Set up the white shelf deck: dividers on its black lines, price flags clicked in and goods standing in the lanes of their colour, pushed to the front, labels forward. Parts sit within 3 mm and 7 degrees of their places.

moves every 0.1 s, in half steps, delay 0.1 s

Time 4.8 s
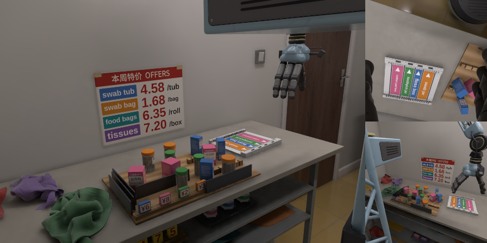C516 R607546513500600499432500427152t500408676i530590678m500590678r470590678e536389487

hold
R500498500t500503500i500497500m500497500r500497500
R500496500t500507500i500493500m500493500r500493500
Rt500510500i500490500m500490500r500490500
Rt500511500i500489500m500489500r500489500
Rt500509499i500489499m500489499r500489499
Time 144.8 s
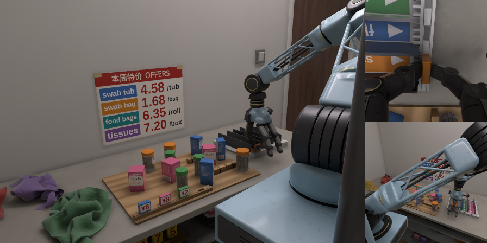C516 R577610528503600495557494418005t500484674i530596676m500512677r470594676e640479458

hold
hold
hold
R500496500t500519491m500469483
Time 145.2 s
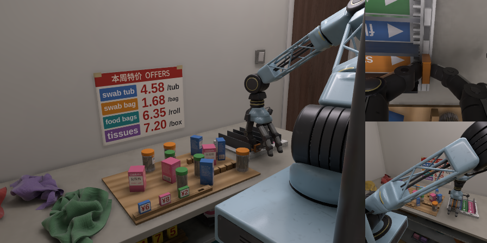C516 R577610528503600495557494418005t500484674i530596676m500512677r470594676e640479458

Rt500505498m500492497
Rt500499500m500500501
Rm500501500
Rt500499499
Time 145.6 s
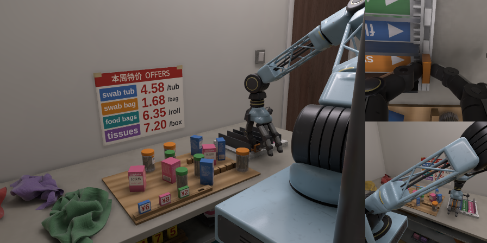C516 R577610528503600495557495418009t500482675i530596676m500515679r470594676e640478458

Rm500500499
Rt500497500i500502499m500503499r500502499
R500494498t500492501i500513493m500508499r500513494
R500474498t500491501i500520488r500520489
R493450493t500494501i500520487m500505500r500517490
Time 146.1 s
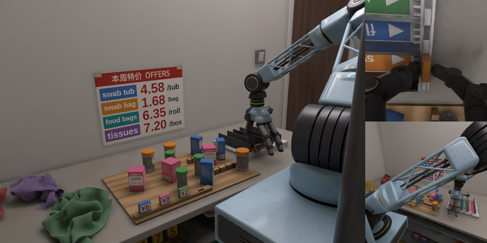C516 R577608528503600496557495418021t500477675i530606671m500521677r470605671e640477457

R471428473t500498501i500514490r500516489e490458467
R444420450t500501501i500511491r500512491e480446462
R423434428498502500500r500509493e468444465
R410456418i500505496r500506495e459448475
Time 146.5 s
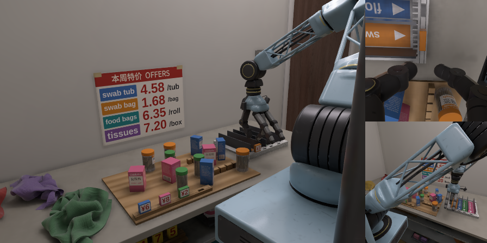C516 R567593519503600496556495417024t500475676i530622659m500522678r470621660e635466449

R403476412i500503498e454456485
R401486409e451460492
R399494407e447466498
R399498407498502500500e444472502
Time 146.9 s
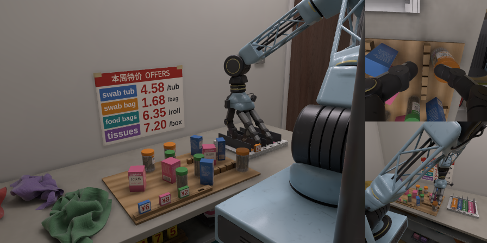C516 R547589500503600496556495417024t500475676i530623658m500522678r470624657e624457447

R399500407
R399500407i500502498
R399500407498500502500
R401500407
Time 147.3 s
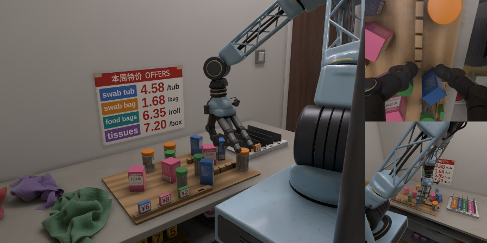C516 R526589480504600496555494416024t500475676i530623659m500522678r470624657e610451447

R401500407498502502500
R401500407
R403500408
R405500408
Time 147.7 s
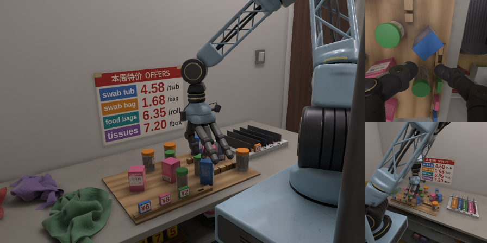C516 R506589460504600496554494416024t500475676i530623659m500522678r470624657e592447448

R409500410e426504519
R413500409498502500500e431512526
R422510414
R431522421
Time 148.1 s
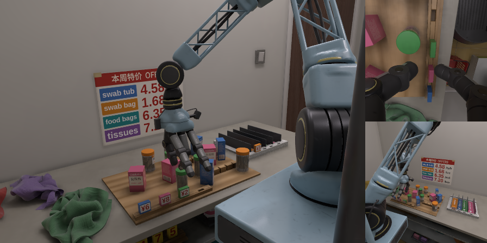C516 R488589442504600495553494415024t500475676i530623659m500522678r470624657e575448451

R447532440498500502500
R472538467
R491532489
R498516498
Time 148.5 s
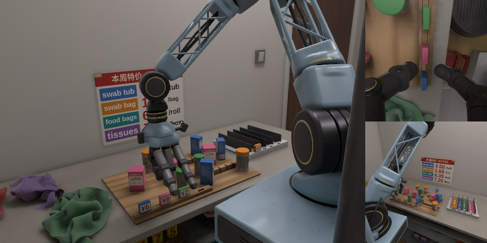C516 R481597433504600495553494415024t500475676i530623659m500522678r470624657e563450454

hold
hold
hold
hold
R500516500
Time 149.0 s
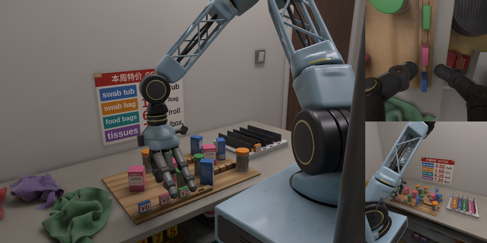C516 R481597433503600495553494415024t500475676i530623659m500522678r470624657e563451454

R502536500500498500500
R502550500
R502552500
R500544498
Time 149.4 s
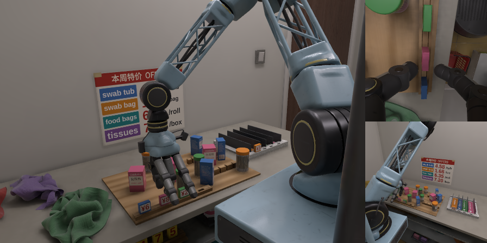C516 R481605433503600494554494416024t500475676i530623659m500522678r470624657e557455458

R500530500
R502514500
R502504500
hold
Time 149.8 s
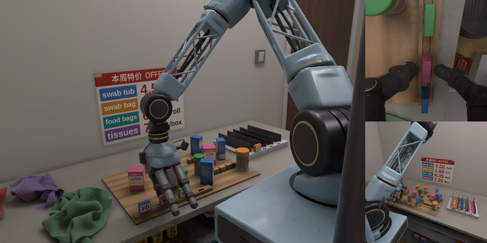C516 R481611433503600495554494416024t500475676i530623659m500522678r470624657e554457460

hold
Rt500502500i500502498
Rt500505500m500496501
Rt500505500
Rt500505500m500496500
Rt500505500m500494500
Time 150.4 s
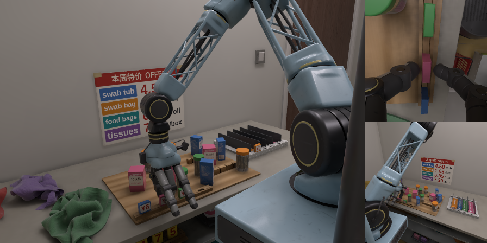C516 R481610433503600495554494416017t500479676i530622660m500520678r470624657e554456460

Rt500505500m500494500
Rt500505500
Rt500501500m500499500
Rt500512495i500501499m500482492r500497503
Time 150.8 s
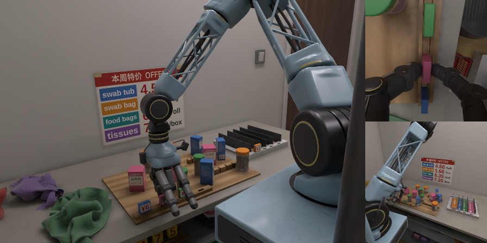C516 R481610433503600495554494416009t500483676i530622660m500516679r470624657e554456460

Rt500523488i500497502m500465480r500493506
R500496500t500531482i500494505m500454469
R500474500i500492506r500492506
R502446502500502500500i500494504r500492506
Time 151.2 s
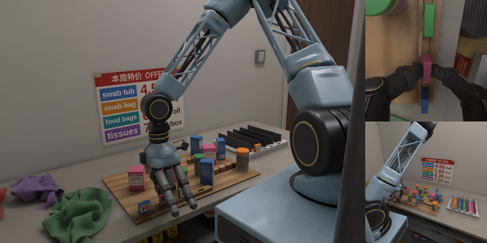C516 R481610433503600495554494416005t500486675i530615665m500514677r470618662e556455459

R511414511500514500500t500529484i500495503m500455471r500492506e564456460
R521396524500530498500i500499501r500492505e580446443
R537406544502558496500i500502499r500492505e576442427
R551434561501582494500r500492505e561444421
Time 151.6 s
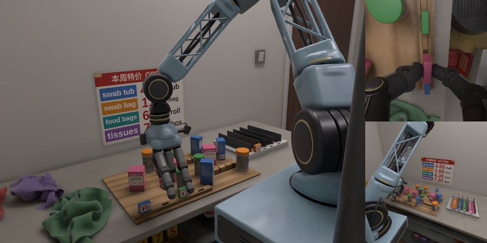C516 R484591437503600495540494408005t500486675i530605672m500514677r470609669e571444447

R561464574501596494500r500492505
R565488577501602494500r500492504
R569498575501604494500
R571500572503604494500
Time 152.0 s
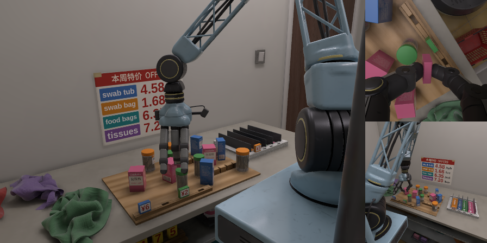C516 R497585452503600494470495405005t500486675i530608670m500514677r470600674e577436433

R572500570503604492500r500496502
R572500570503604492500
R574500570505602491500
R576500566505602491500e502494484
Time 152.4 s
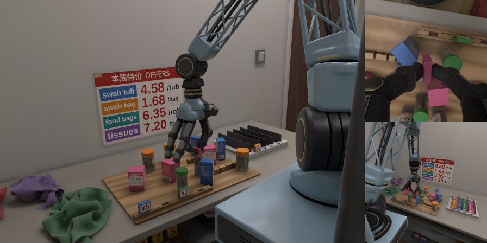C516 R512585467503600493411500454005t500486675i530608670m500514677r470595676e577433426

R576498564505602491500
R578500566503602492500
R578500564503602492500
R576500564505604491500
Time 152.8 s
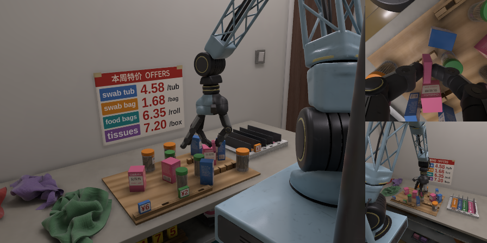C516 R528585481504600493404506528005t500486675i530608670m500514677r470595677e578432425

R576500564505604491500
R576500564505602491500
R578500564505602491500e506508519
R578500566505602491500e507510523
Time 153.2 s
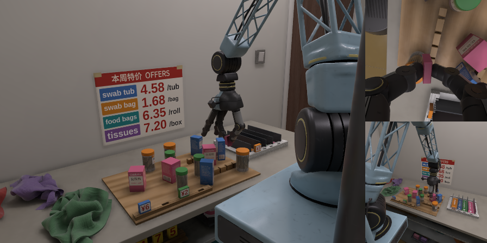C516 R544585494504600492451509587005t500486675i530608670m500514677r470595677e578434427

R578500564505602491500e503512526
R576500564505602491500e499514528
R574500564505602491500e499516530
R576500564505602491500e498518532
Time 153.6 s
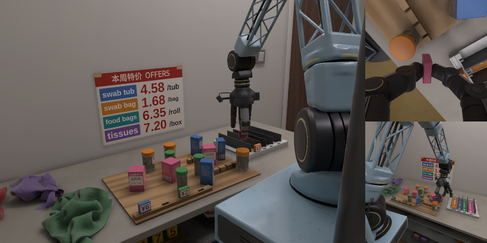C516 R561585508504600492525507596005t500486675i530608670m500514677r470595677e579436433

R576500564505604489500e496518535
R576500564505604489500
R576500566505602491500
R576502564505602491500
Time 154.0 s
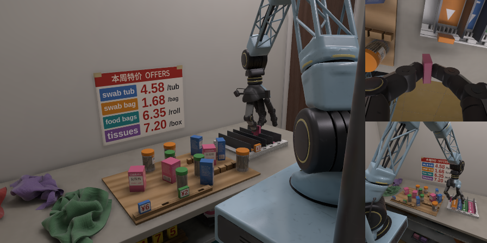C516 R577585522505599491586501551005t500486675i530608670m500514677r470595677e579441442

R576502564507602489500
R576502564507602489500
R576506564507602489500e496536551
R576514562505602489500e498542555
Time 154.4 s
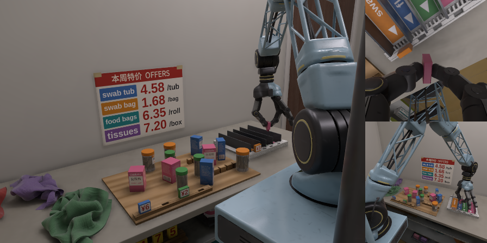C516 R593585536505599491597493478005t500486675i530608670m500514677r470595677e577448452

R571526558505596491500
R562536553505584491500
R542540535505556493500
R520540518504530496500
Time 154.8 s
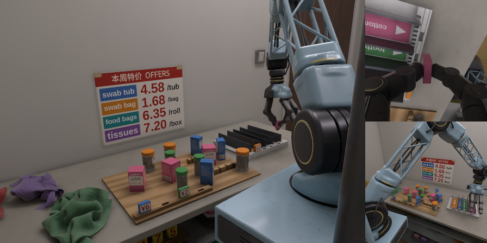C516 R608591547505599490562489422005t500486675i530608670m500514677r470595677e576458464

R509526505
hold
hold
hold
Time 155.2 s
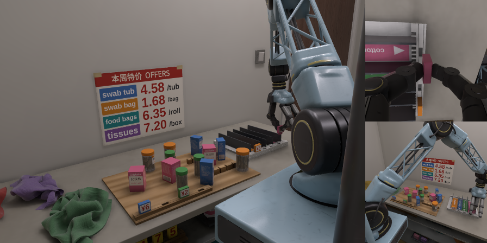C516 R609596549506599491556489418005t500486675i530608670m500514677r470595677e576460466

R494520501502500498500
R490540503
R493552505
R496550502
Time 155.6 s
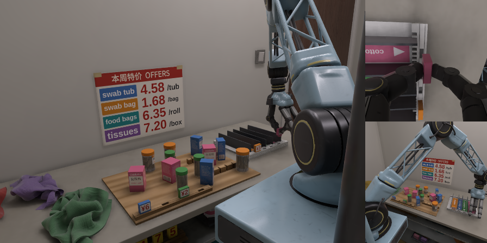C516 R608601549507599491556489418005t500486675i530608670m500514677r470595677e575463469

R500540500
R498528500
R500512500502502500500
R500504500
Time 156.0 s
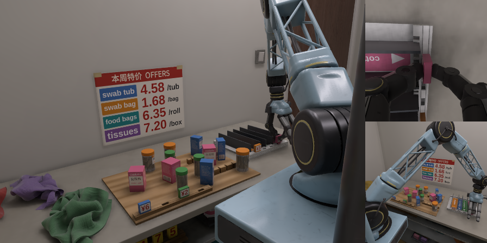C516 R608609550507599491555489417005t500486675i530608670m500514677r470595677e575466471

hold
hold
R500512500e509504505
R500524498
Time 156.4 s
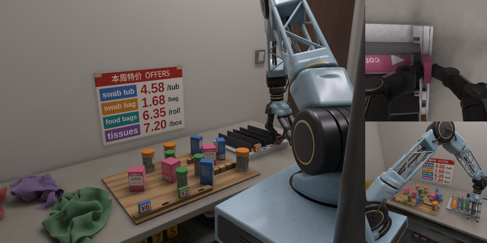C516 R608609550507599492555490417005t500486675i530608670m500514677r470595677e575466472

R500530500
R500536498
R498524498
R500512496
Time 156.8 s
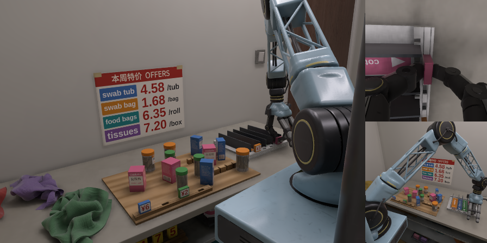C516 R608611550507599493555490417004t500487674i530608670m500515677r470595677e576467472

R500500496
R500492496
R498492498
R498492498
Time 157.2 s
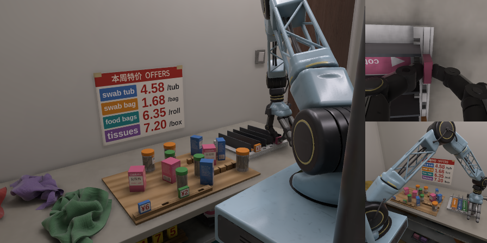C516 R608610550507599492555489417005t500486675i530608670m500514677r470595677e576466472

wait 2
R498494498t500516493m500475488
Rt500501500m500499500
Rt500499500m500501500
hold
Rt500500499m500500499
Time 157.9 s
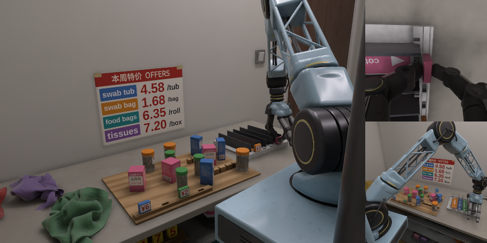C516 R608610550507599492555490417009t500484676i530608670m500516678r470595677e575466471

Rt500500499m500500499
Rt500495499i500501499m500504499r500502499
R500494500t500492500i500508494m500506500r500516491
R500474498t500491500i500512491m500506500r500519489
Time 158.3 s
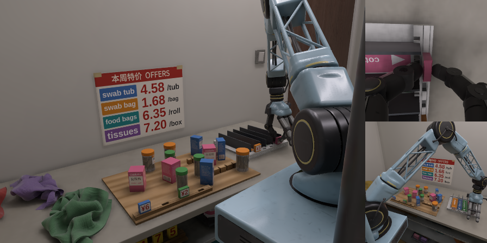C516 R608609550507599492555490417016t500481675i530609669m500519677r470598675e575466471

R493450495t500495501i500513490m500503501r500519488
R471428475i500509492r500516489
R446420454i500506495r500512491
R424434432r500508493e469434423
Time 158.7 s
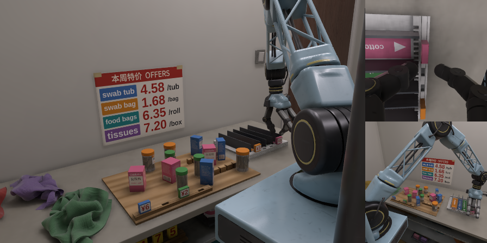C516 R602596545507599492555490417024t500475676i530620661m500523678r470621660e571456462

R410456420i500505496
R402476415498500502500r500503497
R399484413i500502498
R399492413r500505496
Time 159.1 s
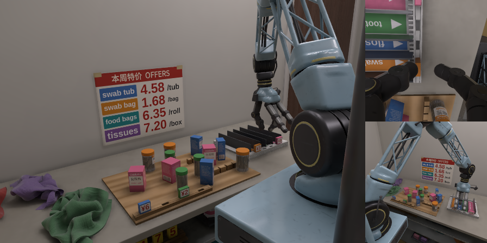C516 R582589527506600493555491417024t500475676i530624657m500523678r470620661e564444446

R399498413r500505496
R399502413498500502500r500504496e475468440
R399500413r500502498e481470440
R401498413500502502500e479474440
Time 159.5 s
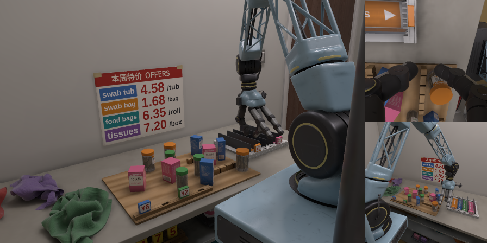C516 R561589508506600493555491417024t500475676i530625657m500523678r470622659e558437432

R399500413r500503497e477478442
R399500413e480480446
R399500413e482484450
R399500413498500502500
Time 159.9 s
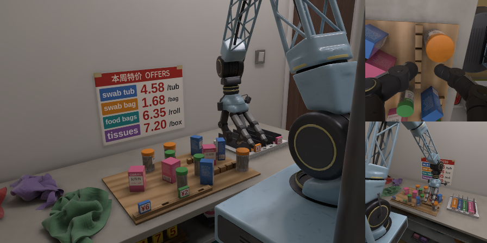C516 R540589490506600494554492416024t500475676i530625657m500523678r470622659e553433420

R404500416
R428500438r500504496
R453500459
R466500470
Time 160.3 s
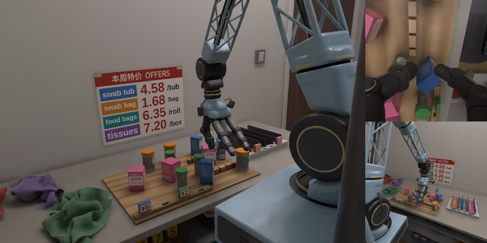C516 R524589476505600494554492416024t500475676i530625657m500523678r470622659e550431412

R467500472
R465498472e479498478
R464500470500500502500e469500471
R464500468e466500468
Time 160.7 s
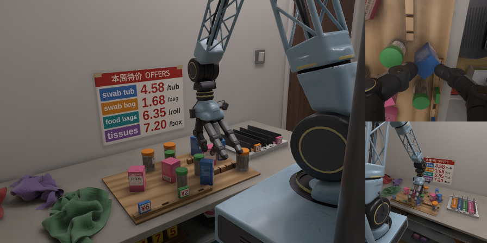C516 R517589470505600494554492416024t500475676i530625657m500523678r470622659e546430408

R466500470e471500471
R467500472e471502471
R466500470e471502471
R466500468e472502469
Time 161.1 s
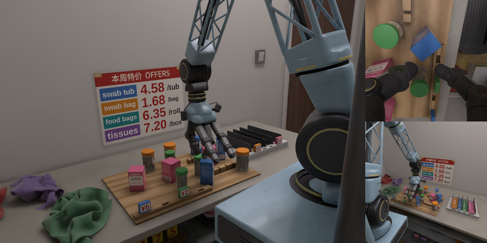C516 R510589463504600494554492416024t500475676i530625657m500523678r470622659e540431401

R466500470e472502467
R464500468e470504465
R462500466e470504463
R462500466e470506463
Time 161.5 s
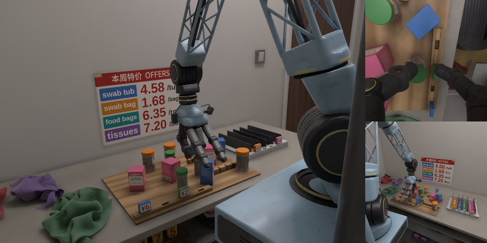C516 R502589456504600494554492416024t500475676i530625657m500523678r470622659e533431394

R462500466e471506461
R460500466e469506459
R457500463500500502500e469508455
R455500459e466510450
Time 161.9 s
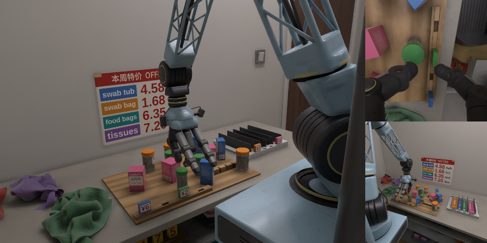C516 R494589449504600494554493416024t500475676i530625657m500523678r470622659e527433385

R455500457e466512448
R453500455e466514446
R446502452e461520438
R439504445e458526430
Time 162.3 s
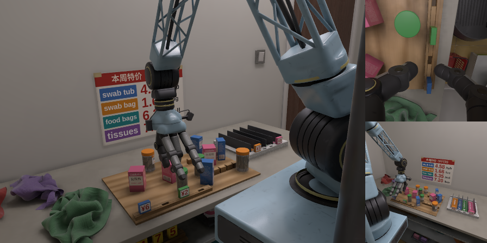C516 R483589439504600494554493416024t500475676i530625657m500523678r470622659e519436373

R437508441e455530425
R435520439e449536427
R435534439500500502500e444544432
R451542455e445546444
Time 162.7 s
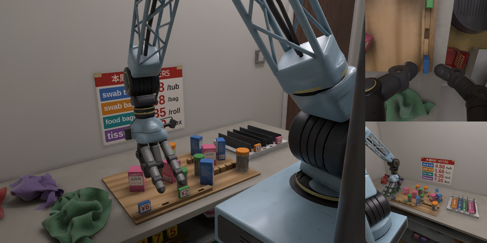C516 R469593427504600495554493416024t500475676i530625657m500523678r470622659e508444357

R475540477e451542461
R493526493e470526483
Re490508499
R502500502
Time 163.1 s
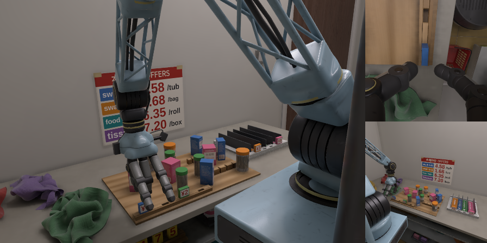C516 R466598423503600495554494416024t500475676i530625657m500523678r470622659e501451351

hold
hold
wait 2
R502500502
hold
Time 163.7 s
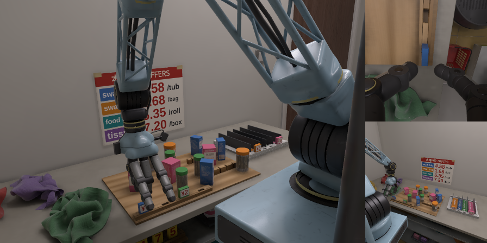C516 R466598424503600495554494416024t500475676i530625657m500523678r470622659e501450352

hold
hold
R500526500500502498500e470530483
R502550500e448548482
